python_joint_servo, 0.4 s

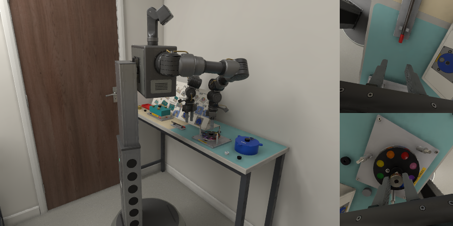R joints 88 7 -120 103 -61 -9 37, 433 -78 97, -1 0 -100, -54 -84 1, 27. L joints 83 11 -118 120 -67 -21 129, 351 108 91, 0 0 -100, 93 38 0, 39. Torso joints 906. Base. Camera -313 -1297 639, 33 89 -30, 94 -34 1
right.servo_j([1.528, 0.123, -2.100, 1.797, -1.057, -0.150, 0.649])
right.gripper.move(0.027)
left.servo_j([1.441, 0.187, -2.066, 2.091, -1.167, -0.362, 2.246])
left.gripper.move(0.039)
torso.move(0.906)
base.move(0.000, 0.000, 0.000)

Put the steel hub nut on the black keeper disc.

right.servo_j([1.516, 0.122, -2.105, 1.788, -1.050, -0.162, 0.639])
right.gripper.move(0.017)
left.servo_j([1.441, 0.187, -2.066, 2.090, -1.167, -0.362, 2.245])
